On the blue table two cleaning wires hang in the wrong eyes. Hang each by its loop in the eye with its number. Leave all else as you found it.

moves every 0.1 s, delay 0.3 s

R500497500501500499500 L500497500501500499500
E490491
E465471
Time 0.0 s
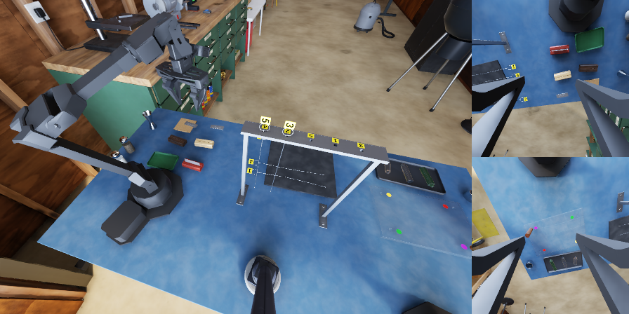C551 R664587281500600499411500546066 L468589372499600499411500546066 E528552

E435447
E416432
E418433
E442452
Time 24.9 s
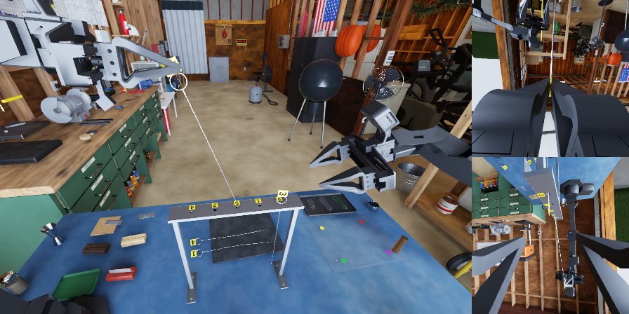C532 R543566336410544504496501400066 L483512329593512535465501594001 E504532

L493505497
L493502497
hold
hold
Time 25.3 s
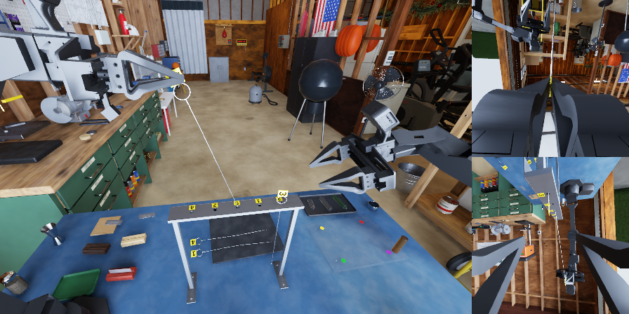C532 R543566336410544504496501400066 L484515328593512534465501594001 E504532

hold
L501500500500500500500
L508507503500500502500
L517517507499500505500
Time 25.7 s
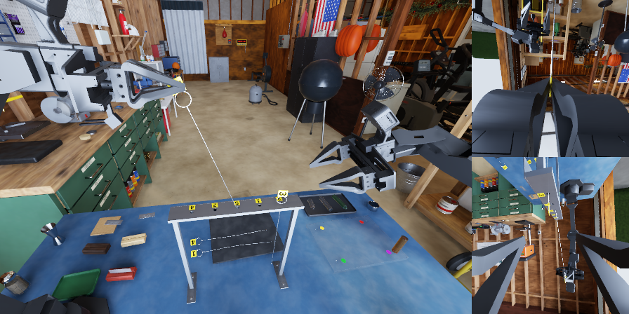C532 R543566336410544504496501400066 L484517328593512534465501594001 E504532

L524527510498500507500
L528535512497500509500
L530541512497501510500
L529547512497501510500
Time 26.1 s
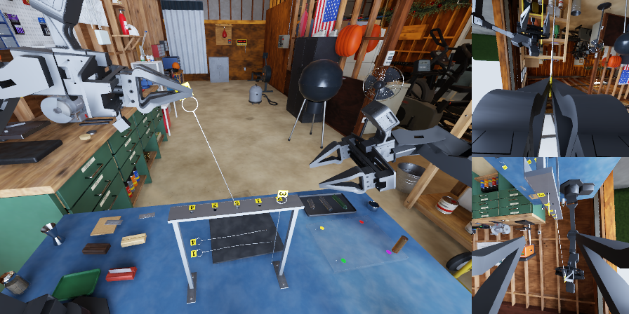C532 R543566336410544504496501400066 L488522329593517534465500594001 E504532

L527552511497501510500
L523554510497501509500
L520555508497501508500
L514554507497501507500
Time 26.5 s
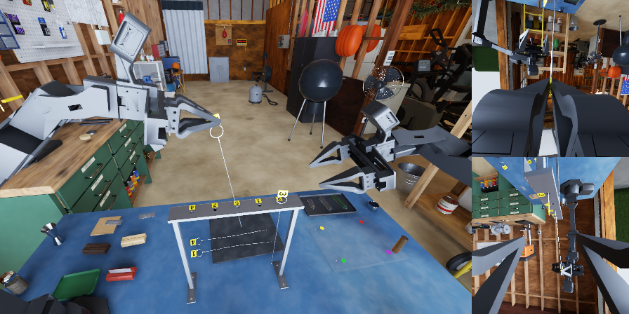C532 R543566336410544504496501400066 L499539333590531532466499594001 E504532

L510553506498501506500
L505552504499501505500
L501548502499501503500
L497538500499501501500
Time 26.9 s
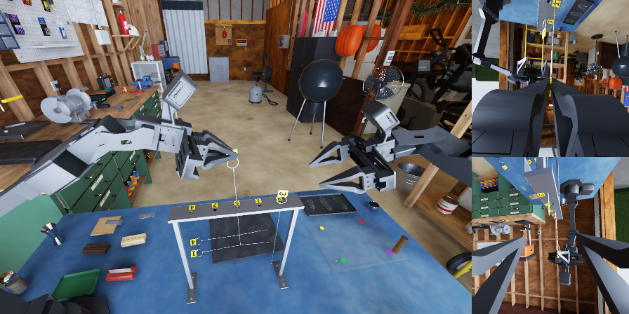C532 R543566336410544504496501400066 L504557335587540530468499595001 E504532

L495528500
L494516500
L495507500501500497500
L495499500
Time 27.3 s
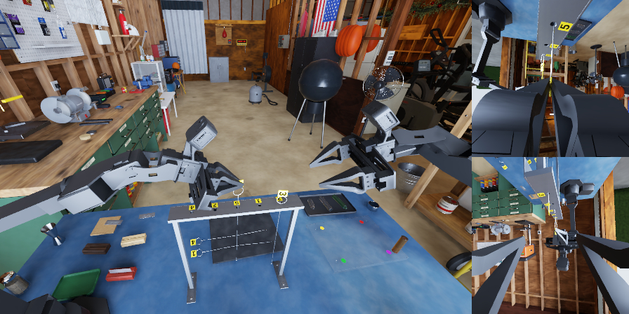C532 R543566336410544504496501400066 L506575336585546528469499595001 E504532

L495494500
hold
hold
hold
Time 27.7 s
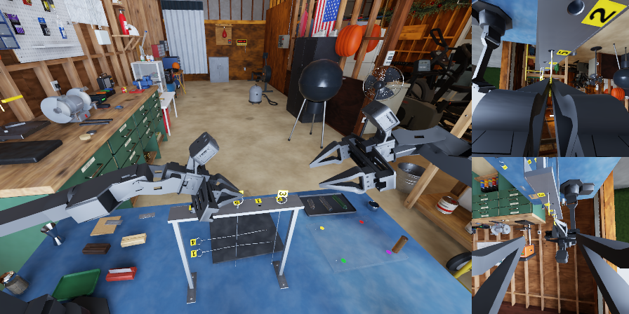C532 R543566336410544504496501400066 L506580336584546528469499595001 E504532

hold
L495488498501500495500
L495490497501500494500
L495490497
L495489497501500495517
